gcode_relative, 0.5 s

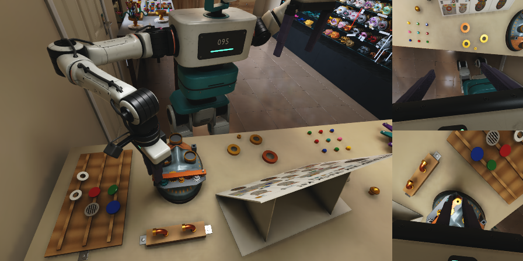R 470 -367 117, 0 0 -100, -93 -36 0, 25. L 332 170 379, 0 0 -100, 0 -100 0, 128. Base. Camera 791 -383 610, -65 29 -70, 38 93 4

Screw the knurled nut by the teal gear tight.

T1 G91 G1 X-0.1 Y0.2 Z-0.2 A0.1 B-0.1 C58.0 S25.2
